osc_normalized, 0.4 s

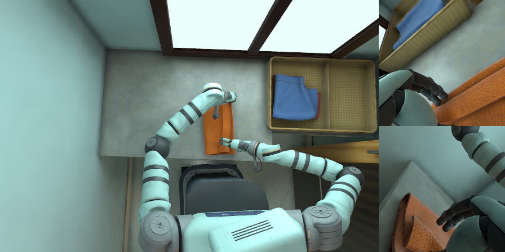R 331 -33 779, 16 40 -90, 34 83 43, 43, tips 12 11 104, 18 68 105, 3 67 105. L 517 -35 779, -4 14 -99, -26 95 14, 42, tips 13 -12 104, 18 -66 106, 3 -67 105. Base. Camera 280 139 1989, 11 -1 -99, -5 -100 0

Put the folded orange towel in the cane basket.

[0.015, 0.010, 0.005, -0.294, 0.110, 0.000, -0.10, 0.001, 0.009, 0.003, 0.000, 0.000, 0.000, -0.001, -0.008, 0.003, -0.010, 0.009, 0.006, -0.170, -0.052, 0.000, -0.10, 0.000, 0.000, 0.000, 0.000, 0.000, 0.000, 0.000, 0.000, 0.000, 0.000, 0.000, 0.000]
